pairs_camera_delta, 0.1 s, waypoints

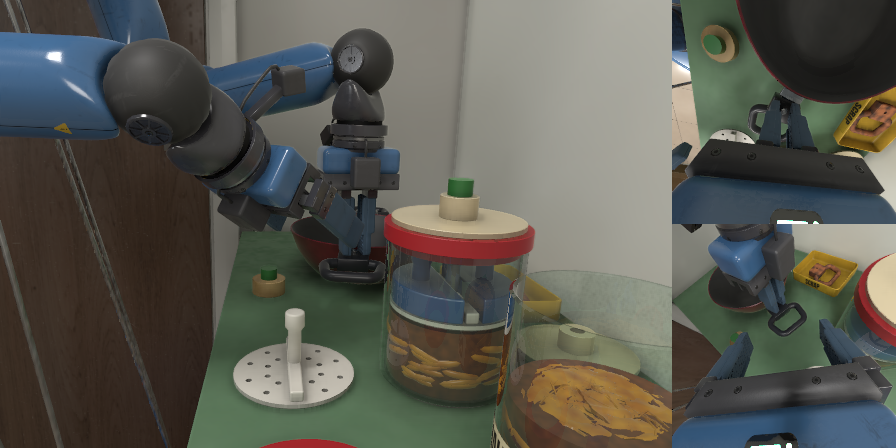R -26 -1 541, 47 43 77, 80 16 -58, 94. L 24 25 642, -3 97 22, 98 -2 21, 14. Base. Camera 252, 3 -97 -23

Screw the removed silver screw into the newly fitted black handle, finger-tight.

R: position x=+0 y=+0 z=+0 rotation rx=-0.2 ry=-0.3 rz=+0.0 | L: position x=+0 y=+0 z=+0 rotation rx=+0.9 ry=-26.3 rz=-6.1 | base forward=+1 left=+0 turn_left=+0.0
